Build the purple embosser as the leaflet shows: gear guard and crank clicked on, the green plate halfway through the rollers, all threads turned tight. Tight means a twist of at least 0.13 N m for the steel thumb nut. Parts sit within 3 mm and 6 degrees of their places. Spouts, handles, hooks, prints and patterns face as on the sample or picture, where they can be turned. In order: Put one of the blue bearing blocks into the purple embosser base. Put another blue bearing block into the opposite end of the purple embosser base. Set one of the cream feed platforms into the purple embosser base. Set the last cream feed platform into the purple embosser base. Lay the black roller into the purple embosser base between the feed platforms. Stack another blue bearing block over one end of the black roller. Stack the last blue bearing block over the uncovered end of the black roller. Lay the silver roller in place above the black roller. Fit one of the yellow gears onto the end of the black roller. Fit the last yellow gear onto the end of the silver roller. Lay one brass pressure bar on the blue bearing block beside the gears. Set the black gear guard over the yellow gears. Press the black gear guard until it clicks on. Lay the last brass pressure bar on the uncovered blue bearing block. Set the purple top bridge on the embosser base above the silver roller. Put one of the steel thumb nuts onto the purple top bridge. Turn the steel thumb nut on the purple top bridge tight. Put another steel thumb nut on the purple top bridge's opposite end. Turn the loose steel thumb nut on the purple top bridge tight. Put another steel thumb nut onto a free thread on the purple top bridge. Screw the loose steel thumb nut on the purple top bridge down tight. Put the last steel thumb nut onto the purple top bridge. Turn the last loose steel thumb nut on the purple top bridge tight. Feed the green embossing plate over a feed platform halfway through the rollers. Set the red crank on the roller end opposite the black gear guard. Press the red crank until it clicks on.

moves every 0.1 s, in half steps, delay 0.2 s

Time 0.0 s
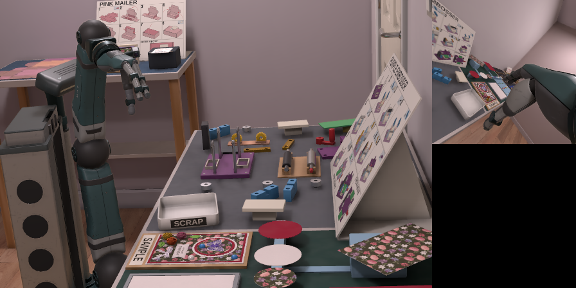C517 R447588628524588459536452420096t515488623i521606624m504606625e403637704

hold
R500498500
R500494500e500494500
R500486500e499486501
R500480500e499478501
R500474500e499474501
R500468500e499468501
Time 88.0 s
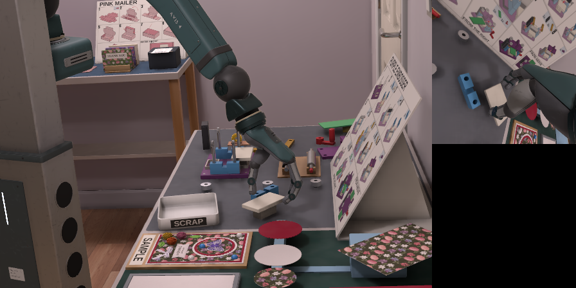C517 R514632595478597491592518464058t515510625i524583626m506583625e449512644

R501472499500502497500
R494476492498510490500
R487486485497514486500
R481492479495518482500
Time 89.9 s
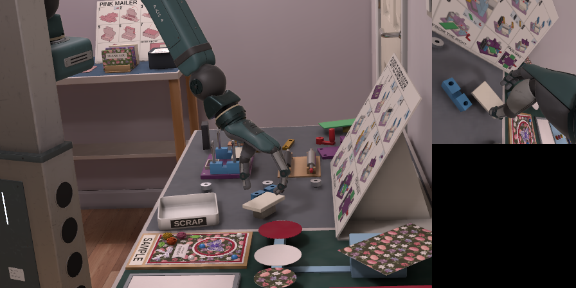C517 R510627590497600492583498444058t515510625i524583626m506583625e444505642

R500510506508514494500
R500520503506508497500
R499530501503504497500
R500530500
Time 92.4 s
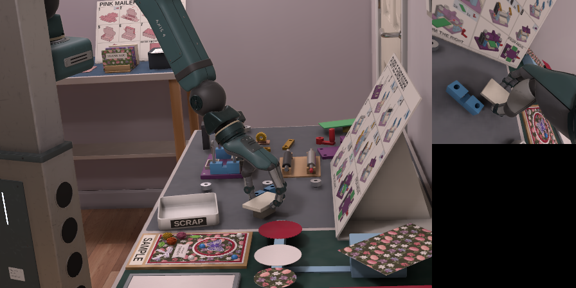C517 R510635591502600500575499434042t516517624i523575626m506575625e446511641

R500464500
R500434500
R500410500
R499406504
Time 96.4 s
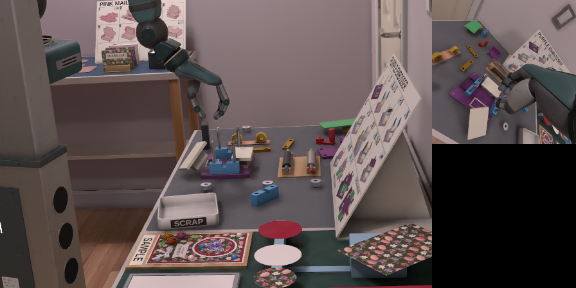C517 R484608667501600495599498486021t516530623i523567625m506567624e433470674

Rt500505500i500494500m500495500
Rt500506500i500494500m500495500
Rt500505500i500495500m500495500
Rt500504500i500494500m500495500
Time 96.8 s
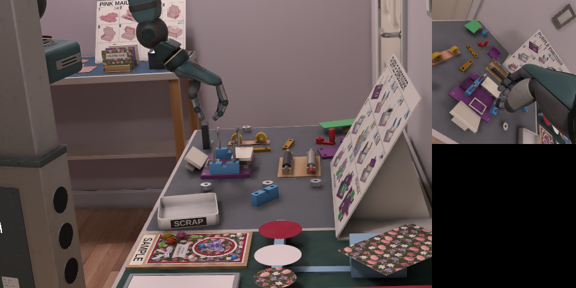C517 R484608667501600495599498486015t515531624i524562626m506562625e433470674

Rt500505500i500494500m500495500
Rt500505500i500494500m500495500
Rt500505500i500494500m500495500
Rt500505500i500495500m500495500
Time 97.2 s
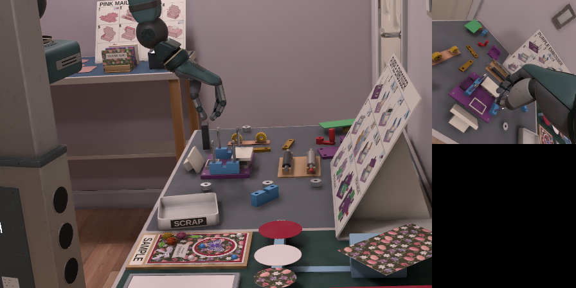C517 R484608667501600495599498486003t515537625i524555626m506556626e433470674

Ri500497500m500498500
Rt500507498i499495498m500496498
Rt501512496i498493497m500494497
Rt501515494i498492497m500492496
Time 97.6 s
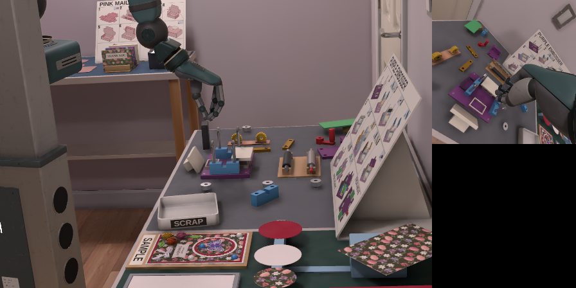C517 R484608667501600495599498486000t515541625i524551626m506552626e433470674

Rt501512495i498494497m500494497
Rt501509497i499497499m499496498
Rt500496500i501509502m498494494
Rt500477503i501530504m497488478
Rt497453501i495545501m499490461
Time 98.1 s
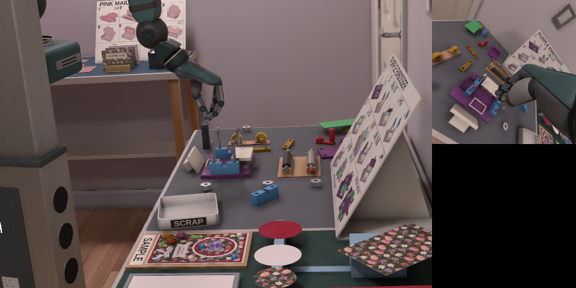C517 R484608667501600495599498486000t515543624i524550625m507550625e433470674

Rt498456500i493542498m500499458
Rt501467497i494528495m501504474
Rt502484497i494515496m502503490
Rt501490498m501501496
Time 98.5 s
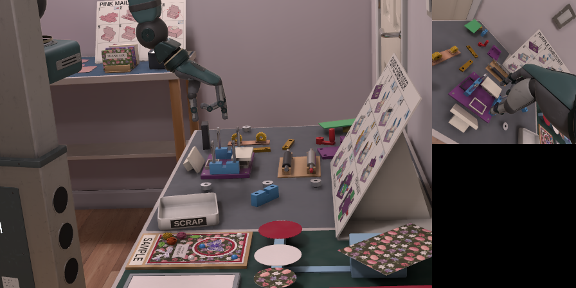C517 R484608667501600495599498486052t514501626i520596627m505540581e433470674

Rm501501497
hold
Rm500501499
B496500504
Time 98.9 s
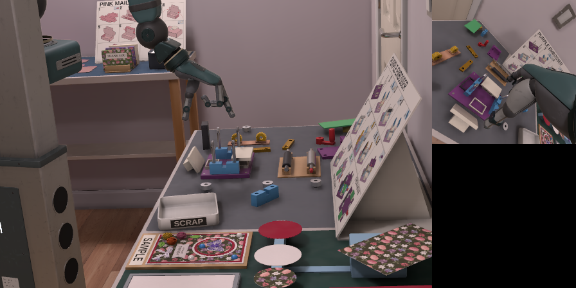C517 R484608667501600495599498486070t515488623i516604624m506543575e433470674

B487500513
B475499526
B464499539
R499500499 B456498548
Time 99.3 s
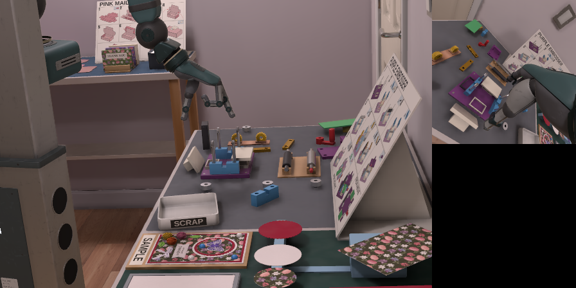C517 R483608666501600495599499487071t515488623i516604624m506544574e432470672

B448497556
B441496562
R499498499 B436496565
B434495568
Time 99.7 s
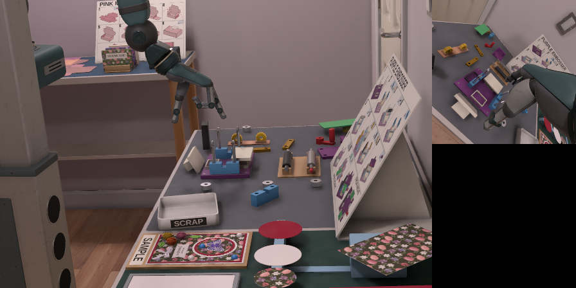C517 R477608664502600495600498501071t515488623i516604624m506544574e426470663

R501500501 B433495569
B434495566
B437496561
B443496557
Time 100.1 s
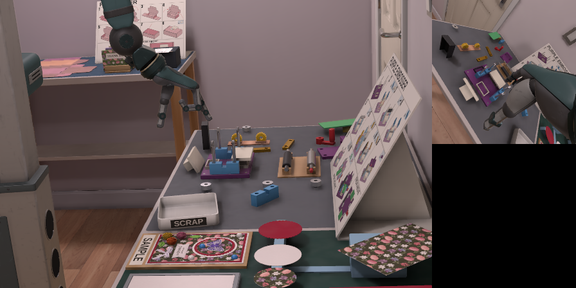C517 R468608657503600496597498524071t515488623i516604624m506544574e418470642

B449497550
B457497542
B467498532
R500500500 B478499521
